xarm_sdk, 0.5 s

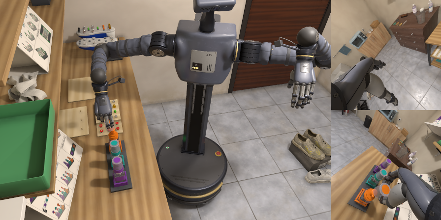R 435 -407 216, 2 1 -100, 93 38 2, 34, tips 15 20 124, 23 68 126, 7 69 125, -10 43 56, -22 42 51. L 420 354 471, 0 0 -100, -100 0 0, 96, tips 15 12 123, 21 -106 124, 4 -106 125, -13 -107 122, -28 -104 102. Base. Camera 1352 -9 1184, -73 -10 -68, -15 99 1
right.set_servo_cartesian([435.4, -406.6, 215.9, 178.9, 0.0, 112.2])
right.set_gripper_position(301)
right.move_thumb(15.0, 19.8, 124.2)
right.move_index(23.2, 68.3, 125.6)
right.move_middle(6.6, 69.3, 125.3)
right.move_ring(-10.3, 43.1, 55.7)
right.move_little(-21.9, 41.6, 51.0)
left.set_servo_cartesian([420.5, 354.1, 471.1, 180.0, 0.0, -90.0])
left.set_gripper_position(850)
left.move_thumb(15.0, 12.0, 123.1)
left.move_index(21.1, -105.7, 124.2)
left.move_middle(4.0, -106.2, 125.3)
left.move_ring(-12.5, -106.9, 121.5)
left.move_little(-28.1, -104.4, 102.2)
base.move(0.0, 0.0, 0.0)

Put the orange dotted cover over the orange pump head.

right.set_servo_cartesian([425.7, -400.5, 206.8, 178.7, 0.0, 112.1])
right.set_gripper_position(173)
right.move_thumb(16.2, 39.5, 119.4)
right.move_index(22.5, 59.0, 123.3)
right.move_middle(6.2, 59.5, 122.2)
right.move_ring(-10.1, 42.5, 55.7)
right.move_little(-21.3, 40.8, 51.3)
left.set_servo_cartesian([420.6, 354.1, 471.0, 180.0, 0.0, -90.0])
